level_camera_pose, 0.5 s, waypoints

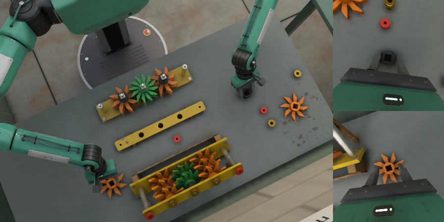R -211 1305 -71, 18 86 -47, -94 1 -34, 57. L 362 1347 307, 26 87 -43, -86 1 -50, 44. Base. Camera 1367, 1 99 17, 100 -1 0
R447826232518586453406501466057 L591837327526587457414501450044 B500500500

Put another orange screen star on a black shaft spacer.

L590832327526587457414501449031
